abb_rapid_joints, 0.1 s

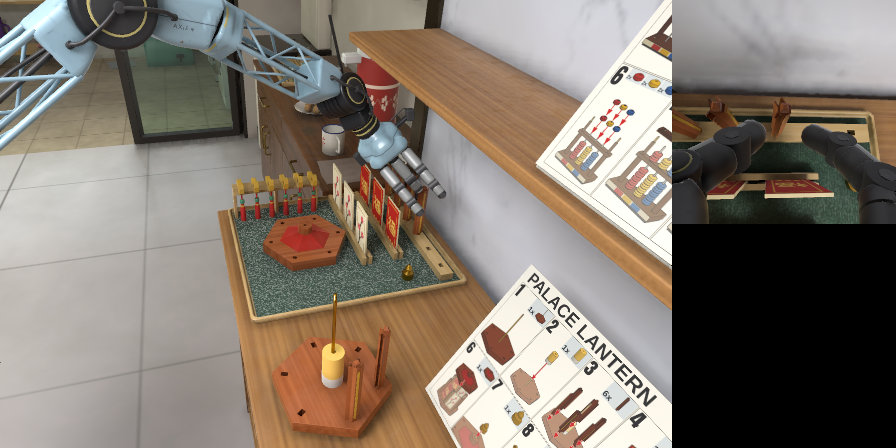R joints 5 52 -7 70 -30 25 136, 1030 -221 964, 53 -36 -77, -51 -86 6, 30, tips 0 -28 176, 30 124 157, 0 26 178, -30 124 157. Torso joints 470. Base. Camera 174 -806 1533, 59 57 -57, 71 -70 3
MoveAbsJ [4.6,51.9,-6.7,70.3,-29.6,24.7,135.7], vmax, fine, tool0;
g_MoveTo 29.9;
Set_thumb [0.0,-27.6,175.9];
Set_index [30.3,124.4,156.9];
Set_middle [0.0,25.6,178.4];
Set_ring [-30.3,124.1,157.2];
Set_torso [469.5];
Set_base [0.0,0.0,0.0];

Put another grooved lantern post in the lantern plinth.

MoveAbsJ [4.8,52.7,-6.6,69.5,-29.5,24.7,135.4], vmax, fine, tool0;
g_MoveTo 30.1;
Set_thumb [0.0,-28.3,175.9];
Set_index [30.3,123.6,157.5];
Set_ring [-30.3,123.5,157.4];
